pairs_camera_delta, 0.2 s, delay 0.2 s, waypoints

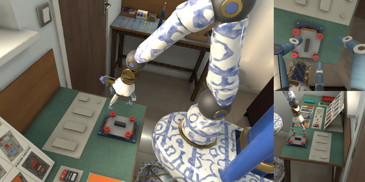R -89 46 808, -35 61 71, 47 -54 70, 84, tips 0 -51 147, 43 25 147, -42 25 147. Base. Camera 737, 13 -74 -66

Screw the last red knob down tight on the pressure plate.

position x=-47 y=-73 z=+33 rotation rx=+19.0 ry=-26.4 rz=-25.5 grip=+6 thumb thumb_x=+0 thumb_y=-2 thumb_z=+0 index index_x=+3 index_y=+2 index_z=+0 middle middle_x=-3 middle_y=+2 middle_z=+0 | base forward=+0 left=+0 turn_left=+0.0
